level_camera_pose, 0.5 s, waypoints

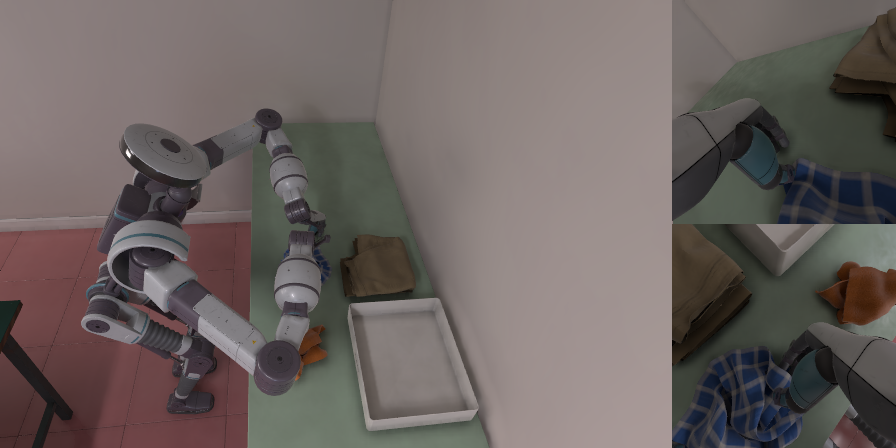R -44 1309 1087, -19 76 62, 24 65 -73, 31, tips 22 33 153, 30 84 154, 6 84 154. L -7 1346 1337, -1 100 -1, -46 -2 -89, 33, tips 21 -31 153, 30 -85 154, 6 -85 154. Base. Camera 1371, 4 69 73, 100 -6 0
R489827522481576562524565427031t500500500i500500500m500500500 L498836584499600499454498411033t500500500i500500500m500500500 B500500500

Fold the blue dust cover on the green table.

R489827522480576562524565427022t500504501i500496501m500495501 L497837581499600499453498412033
